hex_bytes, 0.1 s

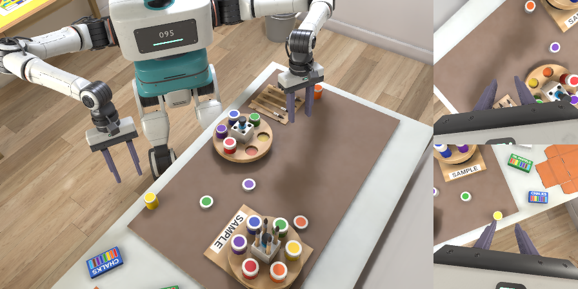R -314 875 585, 12 94 -31, -92 0 -38, 52. L 213 876 790, 7 98 -16, -93 1 -38, 50. Base. Camera 1790, -5 79 61, 100 6 0

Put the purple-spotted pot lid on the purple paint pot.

8008008008008008009708008008008008008009CD800800816
